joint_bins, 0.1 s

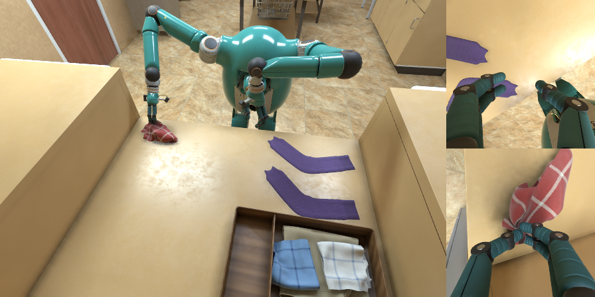R joints 80 130 -102 131 70 -24 16, 335 -497 51, 52 -1 -85, 82 30 49, 0, tips 0 -5 141, 12 6 144, -12 8 144. L joints 120 49 -80 113 -75 85 -40, 390 31 187, 9 0 -100, -64 -77 -6, 49, tips 0 34 145, 12 -33 147, -12 -33 147. Torso joints 459. Base. Camera 1127 88 878, -62 -17 -77, -21 98 -5

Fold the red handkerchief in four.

128 128 129 128 129 128 127 0 128 128 128 128 128 128 128 128 128 128 128 128 128 128 128 128 101 128 128 128 128 128 128 128 128 128 128 128 128 128
